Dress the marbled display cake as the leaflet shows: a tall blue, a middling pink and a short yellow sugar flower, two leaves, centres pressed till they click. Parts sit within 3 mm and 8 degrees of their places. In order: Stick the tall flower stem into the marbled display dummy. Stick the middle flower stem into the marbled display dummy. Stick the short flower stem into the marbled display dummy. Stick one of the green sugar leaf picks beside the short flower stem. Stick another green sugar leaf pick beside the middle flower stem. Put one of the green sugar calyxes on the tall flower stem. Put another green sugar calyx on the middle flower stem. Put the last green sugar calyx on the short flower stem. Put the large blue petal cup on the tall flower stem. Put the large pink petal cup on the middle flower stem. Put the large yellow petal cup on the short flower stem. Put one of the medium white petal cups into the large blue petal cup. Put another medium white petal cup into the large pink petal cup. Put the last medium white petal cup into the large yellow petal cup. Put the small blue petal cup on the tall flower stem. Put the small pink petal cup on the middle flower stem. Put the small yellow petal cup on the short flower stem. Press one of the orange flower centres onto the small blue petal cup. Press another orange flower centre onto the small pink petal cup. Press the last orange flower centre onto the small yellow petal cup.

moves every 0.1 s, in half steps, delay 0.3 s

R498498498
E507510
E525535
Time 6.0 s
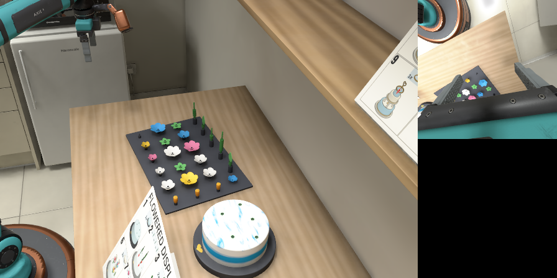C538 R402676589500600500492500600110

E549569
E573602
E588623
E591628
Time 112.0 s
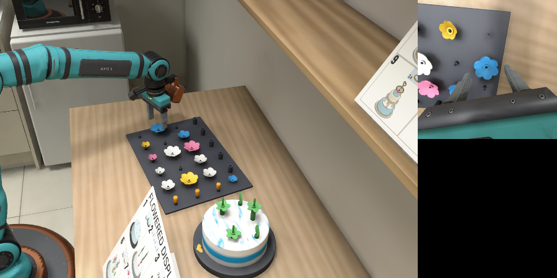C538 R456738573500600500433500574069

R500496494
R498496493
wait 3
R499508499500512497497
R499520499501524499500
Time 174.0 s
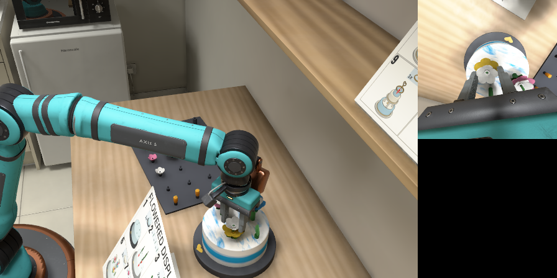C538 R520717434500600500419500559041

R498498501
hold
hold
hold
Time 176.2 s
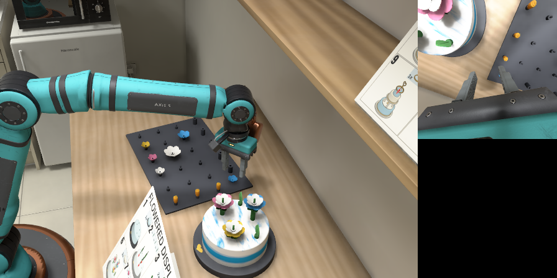C538 R522719487500600500415500553046

R501578560502498499500
R500562535
R499540514
hold
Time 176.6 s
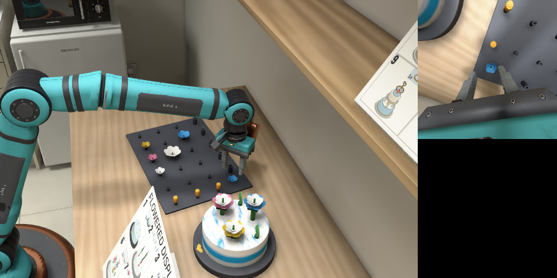C538 R523734506500600499414500550046

hold
hold
hold
hold
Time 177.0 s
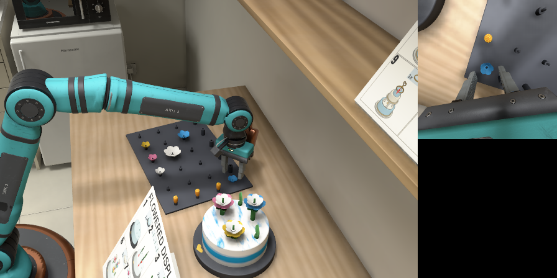C538 R523741509500600500413500550046

hold
R498496497
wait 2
R498498497
hold
R499498498
hold
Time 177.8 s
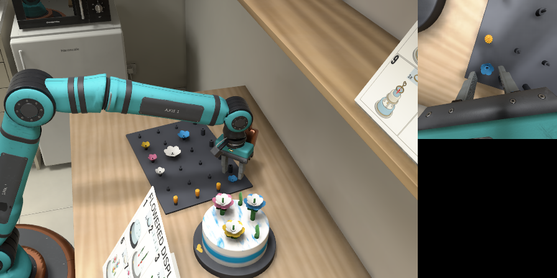C538 R523741509500600500413500550046

R500500500500506500497
R497504499500516500500
R497510499500526500497
R497512499500530500500
R500514500500526500497
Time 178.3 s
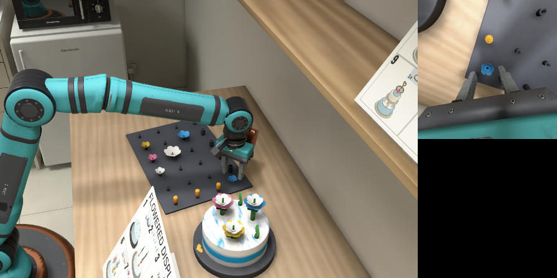C538 R523741508500600500414500551044

R500518500500516500500
R500520500
R499518498
R497512500
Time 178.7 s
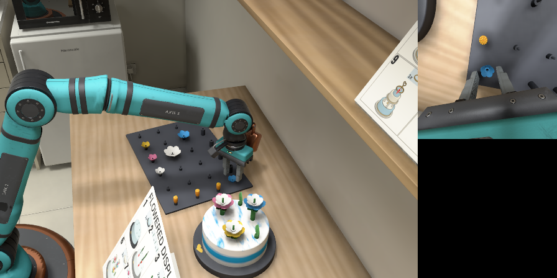C538 R523743508500600500422500563038

hold
hold
hold
R499496498500500500497
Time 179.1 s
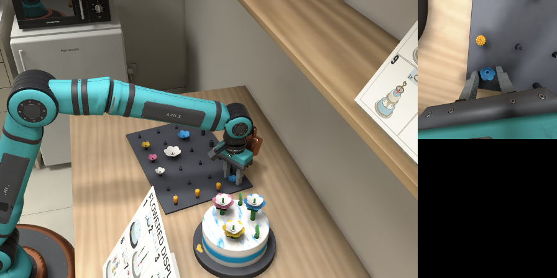C538 R523747508500600500424500565038

R499496498500500500496
hold
R499498498500500500497
hold
R499498498500500500497
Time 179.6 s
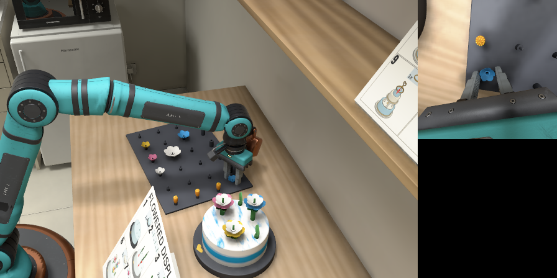C538 R523747509500600500424500565034

hold
hold
hold
hold
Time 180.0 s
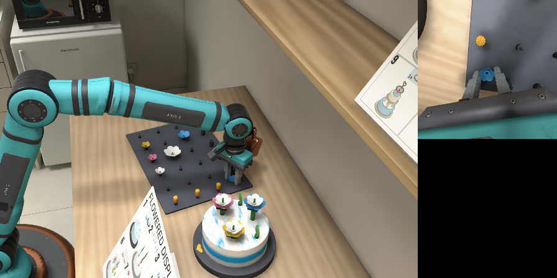C538 R523747508500600500424500565029

R499468496
R501438489
R504406465
R509396437502498499500
R514400409500496500500
R516408393500494500500
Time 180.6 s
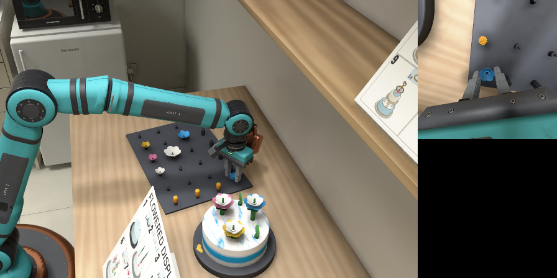C538 R523744508500600500424500565029

R518416385500494500500
R519418382500494500500
R519420381
R520420381499494498500
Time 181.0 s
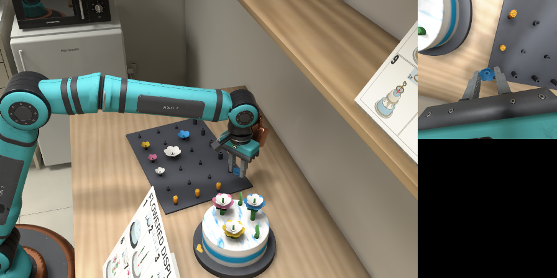C538 R526725493500600500423500564029

R518422381499494498500
R517422382497494500500
R515432385498496501500
R516448395498496501500
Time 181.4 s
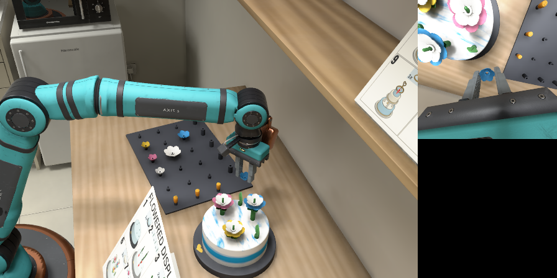C538 R529712473500600501421500561029

R512480419
R507504448
R502512476
R500508493
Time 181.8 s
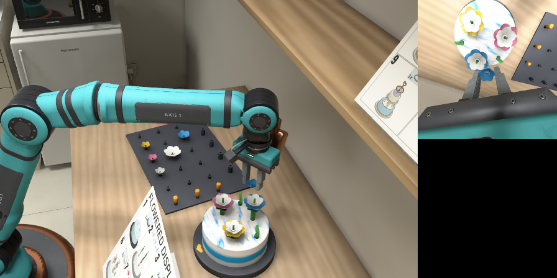C538 R533702454500600500419500559029

hold
hold
hold
hold
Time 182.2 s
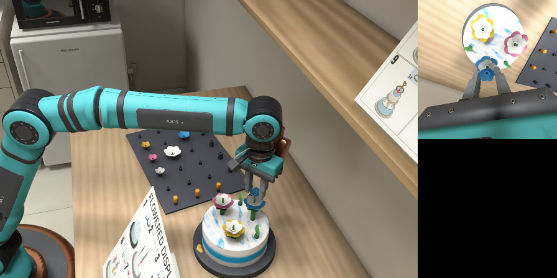C538 R533704449500600500419500559029

hold
R497498502
R496498505
hold
R498496504
R498496501
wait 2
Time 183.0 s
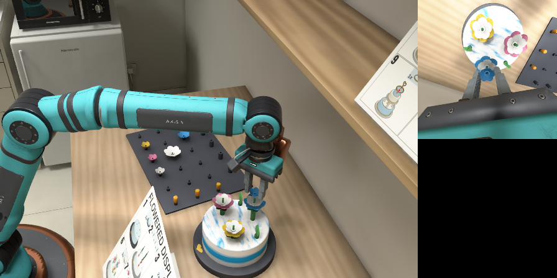C538 R533704450500600500419500559029

R497504500
R499510498
R499516498
R499518498
R498516501
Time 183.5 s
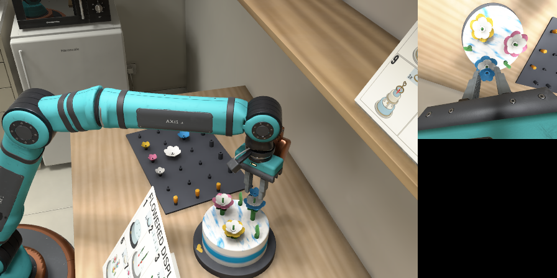C538 R533704449500600500419500559029

R497514502
hold
R498502501500500500508
hold
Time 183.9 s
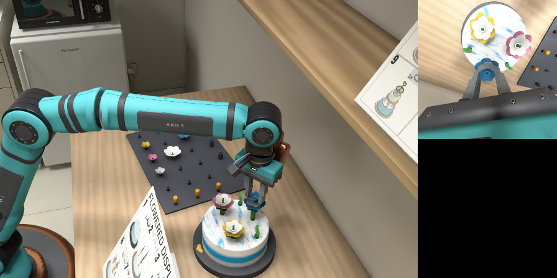C538 R534707449500600500419500559029

hold
hold
R495472504
R492446506500500500508
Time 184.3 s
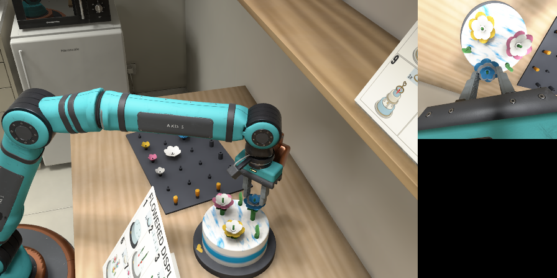C538 R534708449500600500419500559037

R476430522
R459432542500502500500
R435450567499506498500
R418468584500508500500
R410484594500510500500
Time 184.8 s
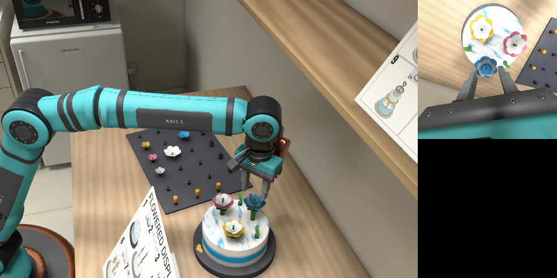C538 R533704450500600500419500559045

R407496599500510500500
R407506598500510500500
R407514598502510499500
R407522598502512499500
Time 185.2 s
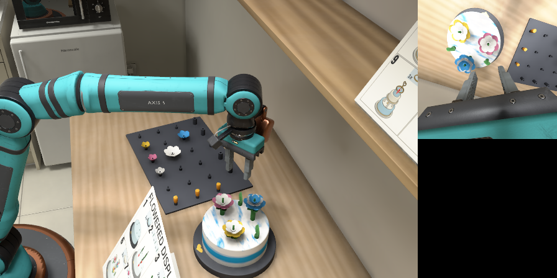C538 R521696462500600500421500562045

R409532594502512499500
R411542593501512501500
R413550589501510501500
R416556589501510501500
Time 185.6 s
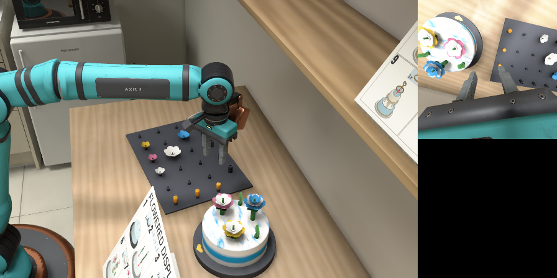C538 R506698479501600500425501566045

R415558587500510500500
R416560585500510500500
R416560585500510500500
R418562585503510500500
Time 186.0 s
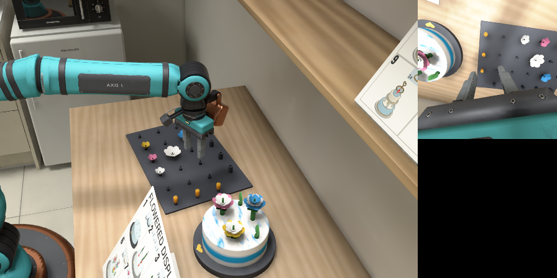C538 R491706494500600500430500571045

R417562586503512500500
R416562586502512501500
R418562585500510500500
R420564582500510500500
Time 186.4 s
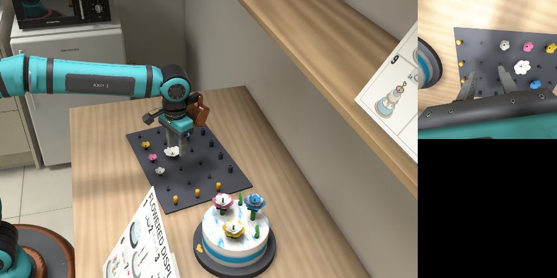C538 R477717509500600499434501575045

R428566575503508500500
R442562559503506500500
R461552538
R479534519
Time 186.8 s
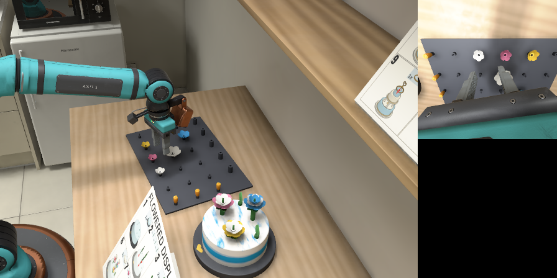C538 R465726522500600499439501579045

hold
hold
R498498499
hold
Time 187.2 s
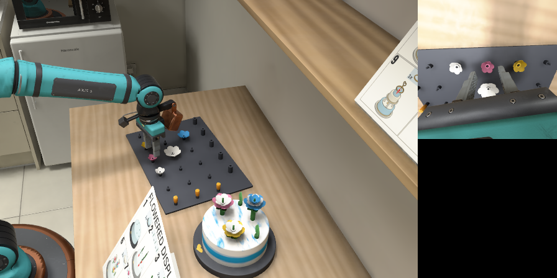C538 R456738532500600500441500581045

hold
hold
hold
R500498497
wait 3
R498508496500502500497
R499518494500502500496
